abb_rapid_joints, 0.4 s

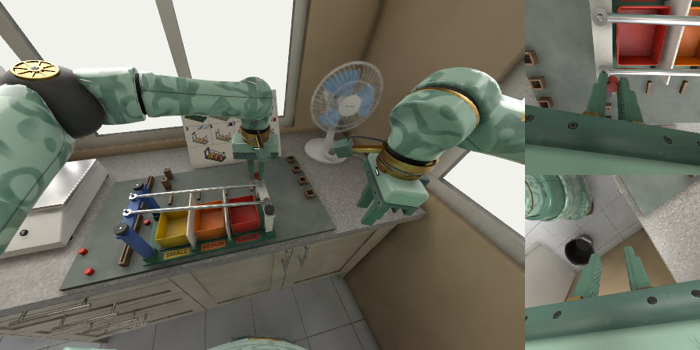R joints 96 52 -77 131 -124 124 134, 342 -199 233, 1 0 -100, 99 -14 1, 31. L joints 108 13 -107 82 134 -95 97, 490 36 184, -1 1 -100, -4 100 1, 15. Torso joints 403. Base. Camera 127 2 534, 72 3 -70, 4 -100 0
T_ROB_R: MoveAbsJ [96.2,52.1,-77.3,130.6,-123.7,124.5,134.1], vmax, fine, tool0;
T_ROB_R: g_MoveTo 31.2;
T_ROB_L: MoveAbsJ [108.2,12.9,-106.5,82.5,134.3,-95.0,96.8], vmax, fine, tool0;
T_ROB_L: g_MoveTo 14.6;
Set_torso [403.2];
Set_base [0.0,0.0,0.0];

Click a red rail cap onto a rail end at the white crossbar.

T_ROB_R: MoveAbsJ [96.1,52.2,-77.3,130.6,-123.6,124.4,134.1], vmax, fine, tool0;
T_ROB_L: MoveAbsJ [107.5,11.0,-105.9,80.7,133.9,-94.9,95.5], vmax, fine, tool0;
T_ROB_L: g_MoveTo 0.0;
Set_base [-0.1,-0.1,0.0];
